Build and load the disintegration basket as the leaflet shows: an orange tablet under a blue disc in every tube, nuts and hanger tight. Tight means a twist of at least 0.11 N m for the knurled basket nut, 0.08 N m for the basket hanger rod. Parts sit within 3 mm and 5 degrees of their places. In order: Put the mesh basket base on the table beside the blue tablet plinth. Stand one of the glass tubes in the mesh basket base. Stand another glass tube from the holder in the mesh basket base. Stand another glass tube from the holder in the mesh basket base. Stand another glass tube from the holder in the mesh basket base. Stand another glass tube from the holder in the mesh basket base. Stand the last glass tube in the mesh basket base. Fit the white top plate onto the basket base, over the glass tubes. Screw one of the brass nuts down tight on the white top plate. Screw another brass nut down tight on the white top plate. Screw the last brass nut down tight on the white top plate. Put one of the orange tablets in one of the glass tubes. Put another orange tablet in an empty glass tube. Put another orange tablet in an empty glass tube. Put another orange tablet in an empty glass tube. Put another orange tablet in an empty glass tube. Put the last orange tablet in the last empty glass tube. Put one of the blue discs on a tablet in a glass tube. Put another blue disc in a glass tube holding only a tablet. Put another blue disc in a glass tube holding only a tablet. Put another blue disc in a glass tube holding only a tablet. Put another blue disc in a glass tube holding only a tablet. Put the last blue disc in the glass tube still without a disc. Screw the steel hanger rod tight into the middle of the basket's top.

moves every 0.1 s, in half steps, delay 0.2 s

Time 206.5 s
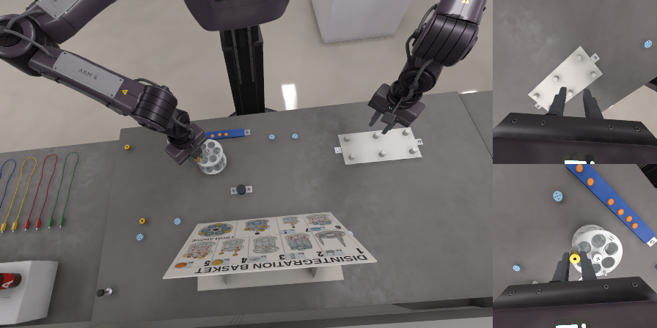C566 R443679329500600500581500558019e379586354 L580666343500600500426500567030e611569404

R499500502498588499500
R499500502498568499510
R499500502500538500506
R499500502500512500500
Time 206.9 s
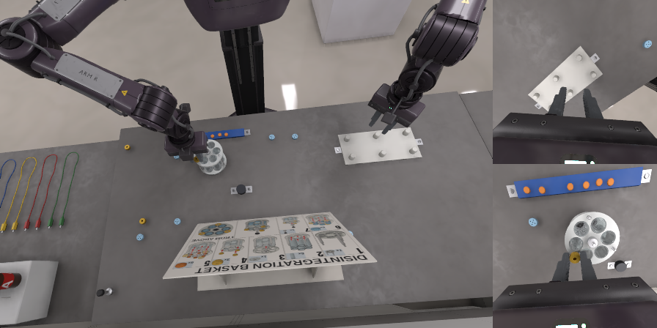C566 R443679329500600500600500495019e378588355 L580665343500600500426500567030e611569404

hold
R499498502500492500500
R499498502500454500500
R499498502500412500500
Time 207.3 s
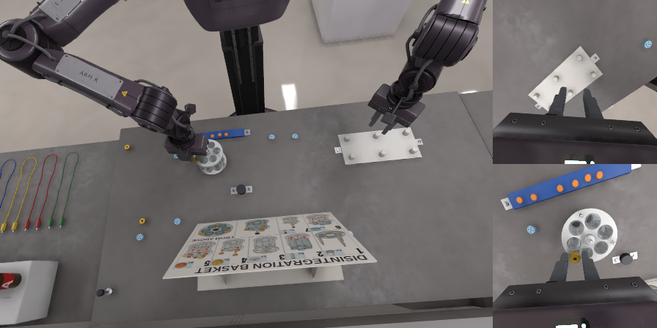C566 R443679329500600500600500491025e378588354 L580665343500600500426500567030e611569404

R499498502500394500500e504486493
R501500503500394500500
R499500502500394500500
R499500502500392500500
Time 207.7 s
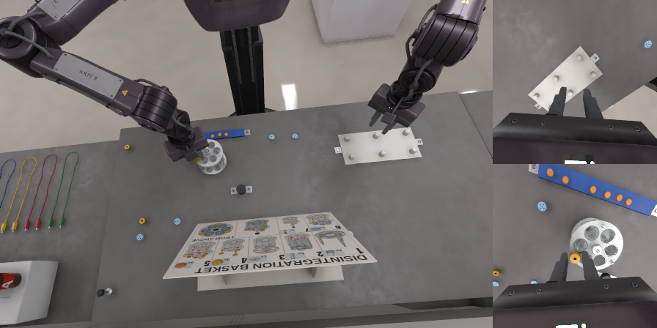C566 R444679329500600500579500561025e379586354 L580666343500600500426500567030e611569404

R499498502500392500500e507486493
R499498502500392500500
R498498503500392500500
R498500503500394500500
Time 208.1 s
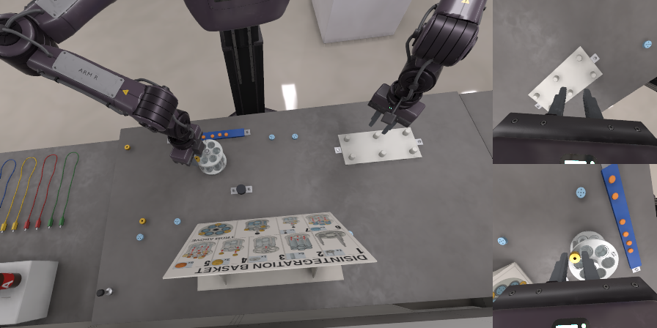C566 R444679329500600500508500600025e379583353 L580665343500600500426500567030e611568404

R499500502500394500500e507486493
R499498502498392499500
R499498502498392499500
R499500502500394500500e510486492
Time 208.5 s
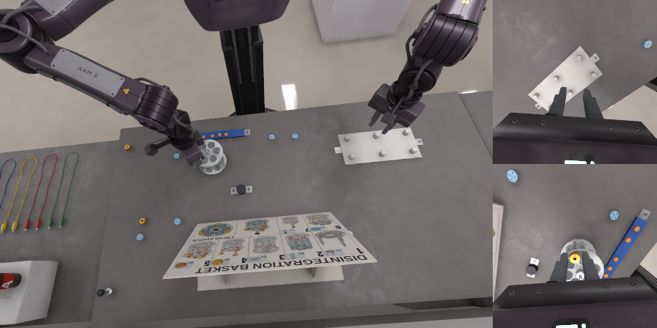C566 R444679329500600500432500573025e380581352 L580665343500600500426500567030e611568404

R499500502500394500500
R499498502500392500500
R499498502500392500500
R499498502500394500500e510486492
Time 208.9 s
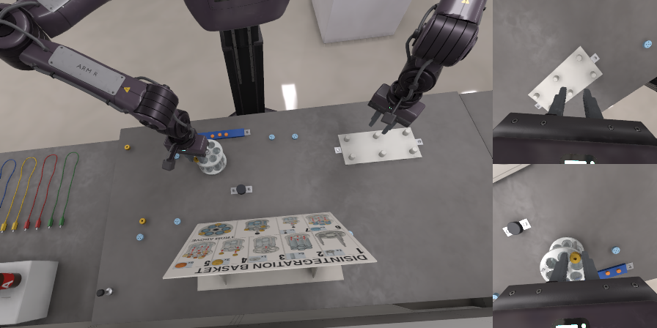C566 R444680329500600500400500509025e381579352 L580666343500600500426500567030e611569404

R498500503500394500500
R499498502498392499500
R499498502500392500500e509484494
R497498501500394500500
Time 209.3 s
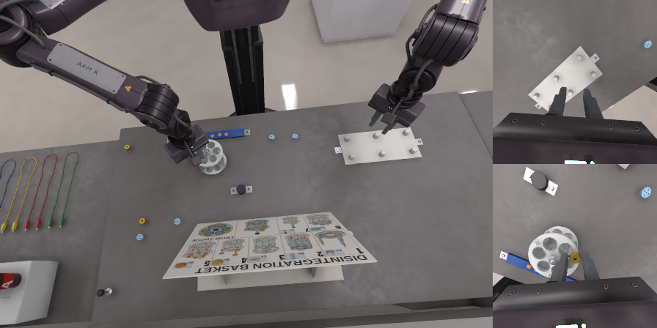C566 R444680329500600500426500433025e382576351 L580665343500600500426500567030e611569404

R499500502500392500500
R499500502500392500500
R499498502500394500500e501498498
R499498502500396500491
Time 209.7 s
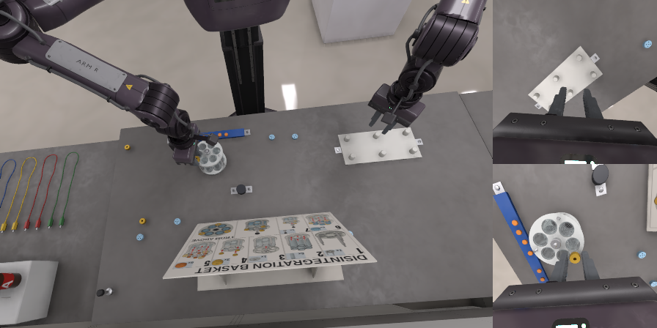C566 R443680329500600500500500400025e383573350 L580665343500600500426500567030e611569404

R498500503500410500500
R499498502500432500500
R499500502500462500500
R499500502
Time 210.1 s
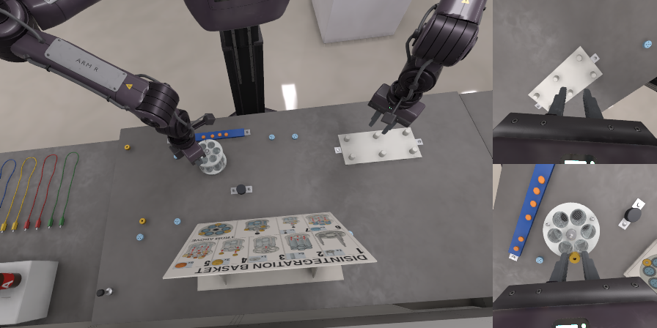C566 R443679329500600500571500429025e384571350 L580665343500600500426500567030e611569404

hold
hold
R499500502500500500495
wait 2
R499500502500548500500
R499500502500594500500
